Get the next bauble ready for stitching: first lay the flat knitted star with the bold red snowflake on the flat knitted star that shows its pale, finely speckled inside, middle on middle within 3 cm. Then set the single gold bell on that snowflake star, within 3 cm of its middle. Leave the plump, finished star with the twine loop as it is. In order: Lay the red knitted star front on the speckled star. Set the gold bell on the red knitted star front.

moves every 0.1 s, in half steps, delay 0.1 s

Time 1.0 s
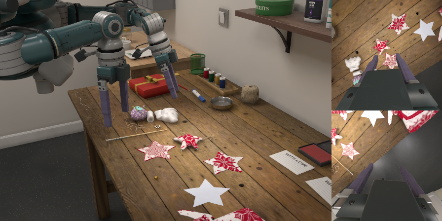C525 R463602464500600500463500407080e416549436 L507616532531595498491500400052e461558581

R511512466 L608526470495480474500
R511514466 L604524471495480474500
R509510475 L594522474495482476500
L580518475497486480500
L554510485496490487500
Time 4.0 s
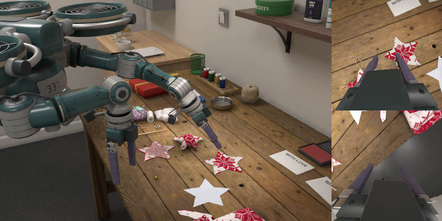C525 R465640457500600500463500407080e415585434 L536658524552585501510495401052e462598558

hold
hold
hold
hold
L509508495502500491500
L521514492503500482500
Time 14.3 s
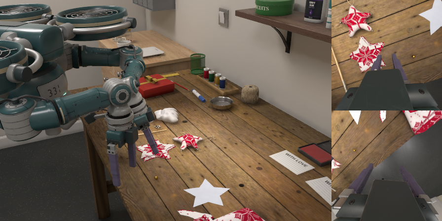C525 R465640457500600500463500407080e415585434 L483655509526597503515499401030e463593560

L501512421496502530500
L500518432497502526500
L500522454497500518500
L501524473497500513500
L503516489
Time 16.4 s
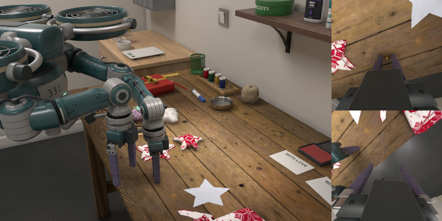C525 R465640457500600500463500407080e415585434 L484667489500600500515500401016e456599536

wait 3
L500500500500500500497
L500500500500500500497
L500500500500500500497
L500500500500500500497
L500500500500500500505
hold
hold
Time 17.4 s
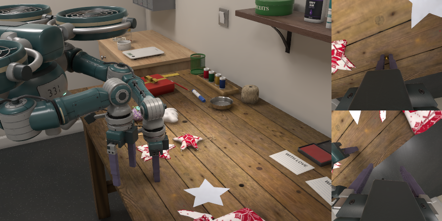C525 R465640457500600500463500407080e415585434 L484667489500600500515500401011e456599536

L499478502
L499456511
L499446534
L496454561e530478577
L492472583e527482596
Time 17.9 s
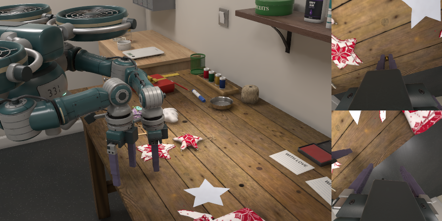C525 R465640457500600500463500407080e415585434 L484657496501600500514500401011e461595547

L490490596
L489500601
L491502600
L492504598
L491510594
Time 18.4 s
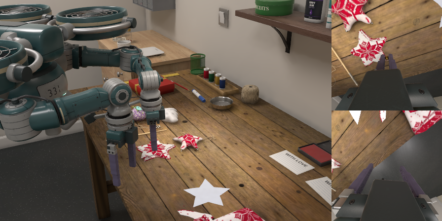C525 R465640457500600500463500407080e415585434 L482656522501600500515500401011e462594574

L492526569
L495540541501500502500
L499540517
L500530506
L501518502
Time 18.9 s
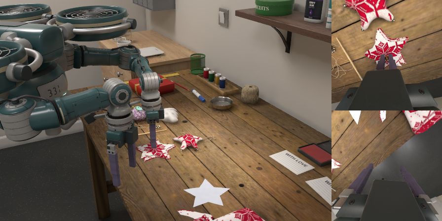C525 R465640457500600500463500407080e415585434 L481664532500600500515500401011e459598583

L500510500
L500506500
hold
hold
hold
L500500500500500500517
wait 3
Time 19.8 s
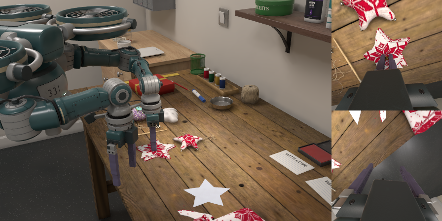C525 R465640457500600500463500407080e415585434 L481665532500600500514500401011e459598583

hold
hold
hold
hold
L500488500500500500532
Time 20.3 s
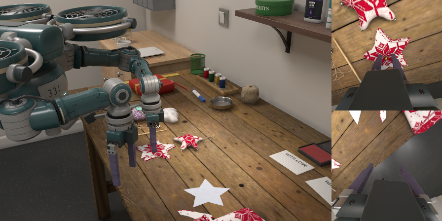C525 R465640457500600500463500407080e415585434 L481665532500600500514500401028e459598583

L500470500
L504448507
L510428520
L514422534e494462524
L516428543e491462527
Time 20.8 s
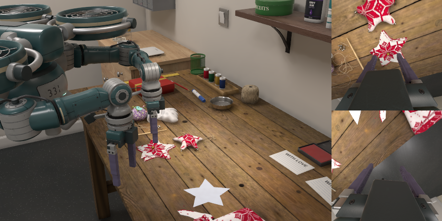C525 R465640457500600500463500407080e415585434 L482651536500600500515500401060e459592586

L516442543
L514456536
L508472523
hold
L501498502
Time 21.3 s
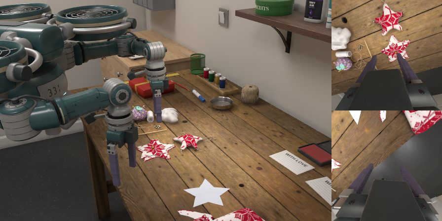C525 R465640457500600500463500407080e415585434 L485640544500600500514500401060e457587591

hold
hold
hold
hold
hold
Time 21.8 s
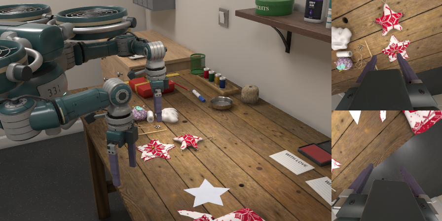C525 R465640457500600500463500407080e415585434 L485640544500600500514500401060e457587591

hold
hold
hold
hold
hold
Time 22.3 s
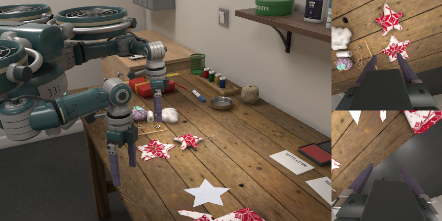C525 R465640457500600500463500407080e415585434 L485640544500600500514500401060e457587591

done
